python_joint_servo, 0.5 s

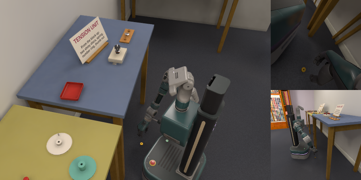R joints 63 43 -134 91 53 3 0, 343 -120 142, -2 0 -100, 23 97 0, 38, tips 15 20 125, 24 73 126, 6 73 126, -10 40 66, -22 39 60. Torso joints 241. Base. Camera -176 835 1798, 37 -59 -72, -84 -55 1
arm.servo_j([1.102, 0.746, -2.333, 1.585, 0.925, 0.058, 0.002])
arm.gripper.move(0.038)
arm.move_thumb(0.015, 0.020, 0.125)
arm.move_index(0.024, 0.073, 0.126)
arm.move_middle(0.006, 0.073, 0.126)
arm.move_ring(-0.010, 0.040, 0.066)
arm.move_little(-0.022, 0.039, 0.060)
torso.move(0.241)
base.move(0.000, 0.000, 0.000)

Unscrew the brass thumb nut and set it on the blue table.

arm.servo_j([1.011, 0.497, -2.468, 1.273, 0.784, 0.247, 0.172])
arm.move_little(-0.021, 0.039, 0.060)
